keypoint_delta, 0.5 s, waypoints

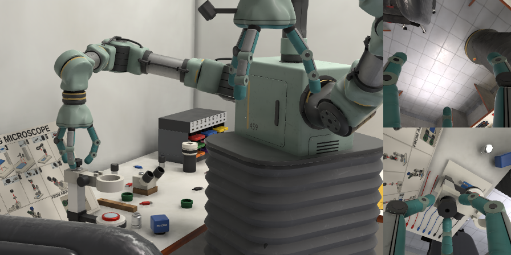R -292 413 1517, 0 100 0, 85 0 -53, 48, tips 0 -32 146, 27 15 146, -28 16 146. L 114 132 954, 1 100 0, -50 0 87, 142, tips 0 82 147, 71 -41 147, -71 -41 147. Base. Camera 638, 0 21 98, 100 -2 0

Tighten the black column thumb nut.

R499498498506501429496501571t500501500i500500501m500500501 L501500500497500500497501500 B500500500
